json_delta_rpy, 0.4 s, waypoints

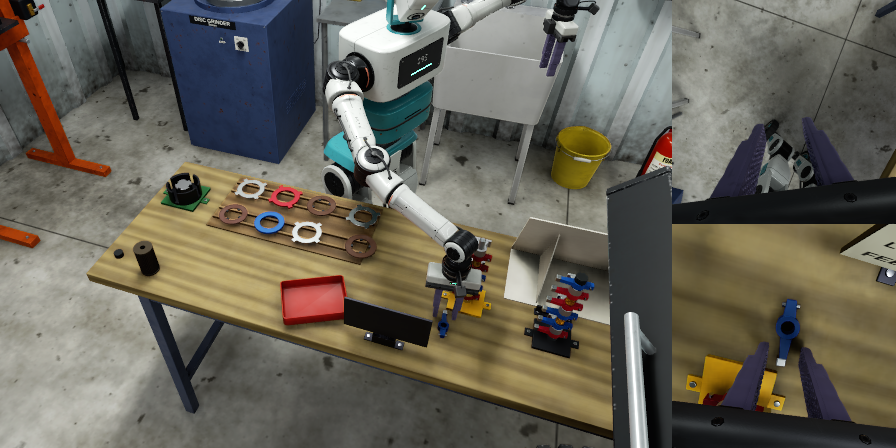R 604 -404 27, 0 0 -100, -84 -54 0, 38. L 361 399 338, 0 0 -100, 79 -61 0, 45. Base. Camera 995 -1209 1186, -50 51 -70, 71 71 0

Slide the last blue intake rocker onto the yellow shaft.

{"right": {"position": {"x": 0.0, "y": 0.0, "z": -10.0}, "rotation": {"roll": 0.1, "pitch": -0.1, "yaw": -0.4}, "grip": 0.01}, "left": {"position": {"x": -0.8, "y": 0.6, "z": 0.3}}}
